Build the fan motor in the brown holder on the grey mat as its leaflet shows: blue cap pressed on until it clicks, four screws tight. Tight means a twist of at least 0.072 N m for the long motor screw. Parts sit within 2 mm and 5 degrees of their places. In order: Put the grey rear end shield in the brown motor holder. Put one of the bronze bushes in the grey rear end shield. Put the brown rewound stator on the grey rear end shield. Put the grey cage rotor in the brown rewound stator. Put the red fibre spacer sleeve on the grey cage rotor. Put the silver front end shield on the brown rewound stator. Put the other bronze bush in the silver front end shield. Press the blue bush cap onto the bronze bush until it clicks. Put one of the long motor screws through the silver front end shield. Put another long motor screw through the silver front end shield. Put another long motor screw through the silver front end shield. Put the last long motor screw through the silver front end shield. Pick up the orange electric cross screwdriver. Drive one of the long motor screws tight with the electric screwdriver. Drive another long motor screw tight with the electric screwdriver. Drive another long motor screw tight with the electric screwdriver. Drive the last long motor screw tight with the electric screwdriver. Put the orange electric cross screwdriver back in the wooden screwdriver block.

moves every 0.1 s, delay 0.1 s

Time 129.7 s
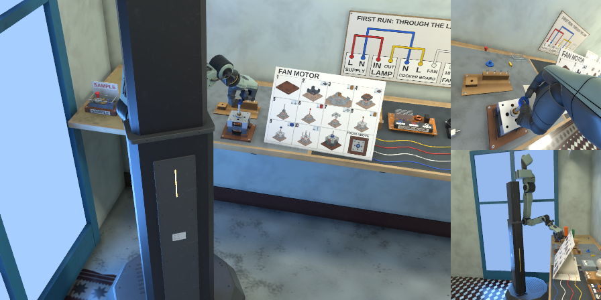C535 R517761699497599516581493558009t522536629i524574631m508554576r487552568e426723623

R499523500
R499522500
R499518499
R500512499
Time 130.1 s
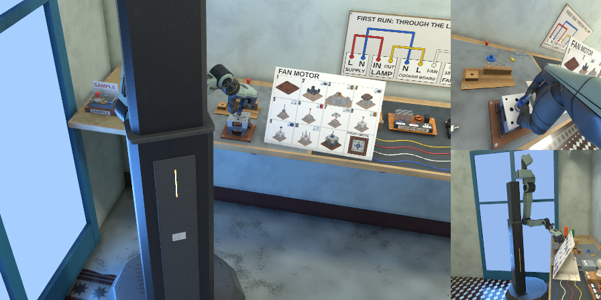C535 R517771699496599516581494558009t522536629i524573631m508554576r487552568e425723622

R500507500
R500505500
R500505500
R500506500
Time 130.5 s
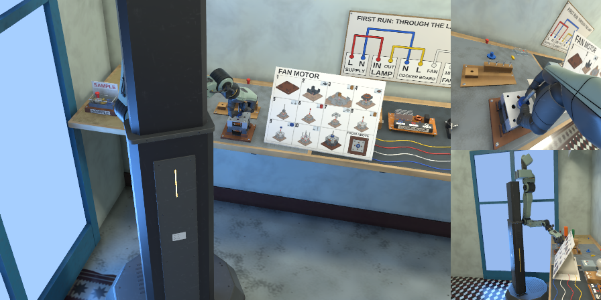C535 R517774699496599516581493558009t522536629i524574631m508554576r487552568e424723622

R499508500
R499508500500500500500
R500508500t501506499i502491496r500500499
hold
